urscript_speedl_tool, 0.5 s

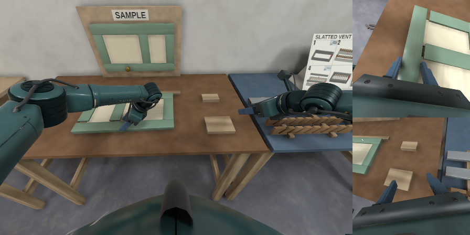R 282 358 411, -31 70 65, 90 1 43, 79. L -229 460 428, -67 74 -4, -6 0 100, 50. Base. Head 0 45. Camera 488, 0 70 71, 100 0 0

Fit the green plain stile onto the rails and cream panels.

speedl(in_tool([0.000, 0.000, 0.000, 0.00, 0.00, 0.00]), a=5) # right
rq_move(73) # right
speedl(in_tool([0.007, 0.008, 0.006, 0.00, 0.00, 0.00]), a=5) # left
rq_move(166) # left
set_base([0.000, 0.000, 0.000])
set_head([0.00, 0.00])
